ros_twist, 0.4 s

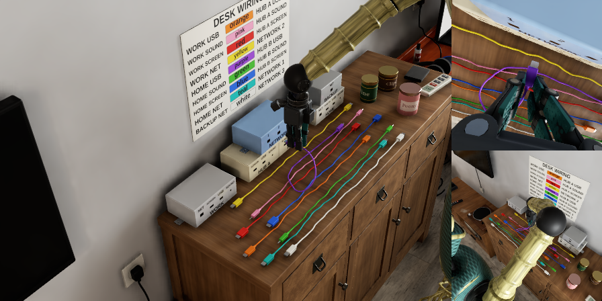R 674 49 109, 0 0 -100, 7 -100 0, 15. Camera -135 1241 1211, 54 -57 -62, -76 -65 -6

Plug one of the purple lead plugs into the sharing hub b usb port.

twist: {linear: {x: 0.024, y: -0.202, z: -0.094}, angular: {x: 0.01, y: -0.01, z: -0.12}}
gripper: {position: 0.000}
